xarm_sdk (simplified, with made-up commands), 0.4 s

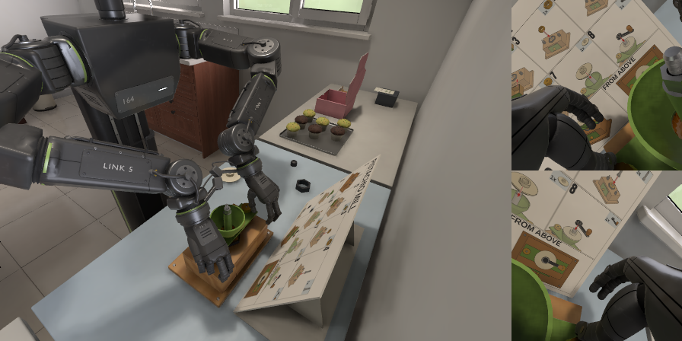R 562 -212 119, 0 0 -100, 95 -31 0, 37, tips 14 16 104, 20 66 105, 5 66 106, -8 34 55, -18 33 50. L 562 -40 118, 0 0 -100, -100 8 0, 38, tips 12 -16 104, 19 -67 105, 5 -66 106, -8 -34 56, -18 -33 50. Base. Camera 771 -409 591, -42 67 -62, 83 56 4
right.set_servo_cartesian([562.3, -211.6, 118.6, -179.8, 0.1, 72.0])
right.set_gripper_position(395)
right.move_thumb(13.9, 16.3, 104.3)
right.move_index(20.3, 66.3, 105.4)
right.move_middle(5.0, 66.5, 105.5)
right.move_ring(-8.5, 34.0, 55.4)
right.move_little(-17.9, 33.0, 50.1)
left.set_servo_cartesian([562.5, -40.3, 118.4, 179.9, -0.3, -94.3])
left.set_gripper_position(402)
left.move_thumb(11.5, -16.0, 104.2)
left.move_index(19.4, -67.1, 105.5)
left.move_middle(4.8, -66.2, 105.7)
left.move_ring(-8.3, -33.5, 55.5)
left.move_little(-17.8, -32.7, 50.1)
base.move(0.0, 0.0, 0.0)

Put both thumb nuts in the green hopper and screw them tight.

right.set_servo_cartesian([540.0, -224.6, 117.9, -179.9, 0.1, 72.1])
right.set_gripper_position(445)
right.move_thumb(12.7, 11.9, 104.5)
right.move_middle(4.9, 65.9, 105.5)
right.move_ring(-8.5, 34.0, 55.5)
right.move_little(-17.4, 33.3, 49.4)
left.set_servo_cartesian([544.4, -58.3, 117.4, 180.0, -0.4, -94.3])
left.set_gripper_position(457)
left.move_thumb(13.1, -10.7, 104.4)
left.move_index(19.9, -66.8, 105.4)
left.move_middle(4.8, -66.0, 105.7)
left.move_ring(-8.4, -33.6, 55.0)
left.move_little(-17.2, -32.6, 49.4)
base.move(-0.1, 0.0, 0.0)
